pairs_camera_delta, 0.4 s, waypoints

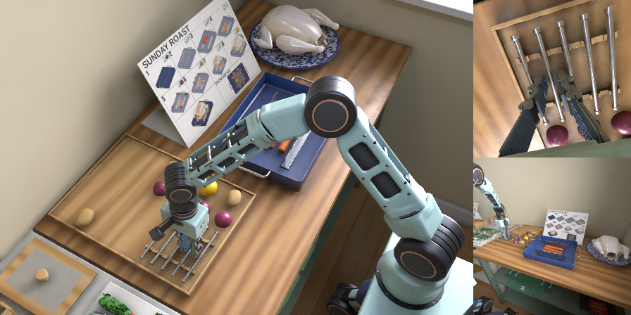R -118 229 1245, 0 63 78, -87 -39 32, 20. Base. Camera 1148, 0 -63 -78

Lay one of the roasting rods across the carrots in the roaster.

grip=-20 | base forward=+0 left=+0 turn_left=+0.0
